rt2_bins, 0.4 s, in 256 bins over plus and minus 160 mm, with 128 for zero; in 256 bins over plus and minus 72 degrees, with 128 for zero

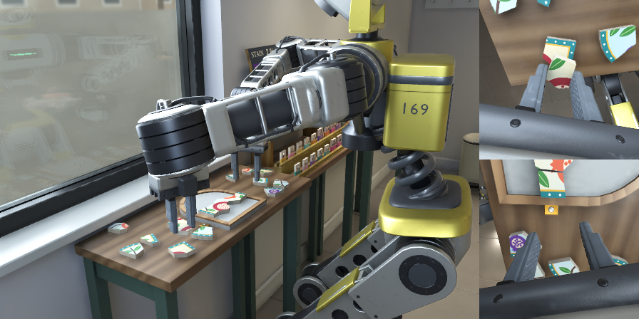R 348 -92 59, 0 0 -100, 100 9 0, 49. L 349 241 71, 0 0 -100, -52 -86 -1, 29. Base. Camera -106 953 488, 39 -86 -32, -91 -40 -3

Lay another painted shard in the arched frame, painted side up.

0 130 68 128 128 128 142 142 122 48 129 128 128 49 199 128 128 128
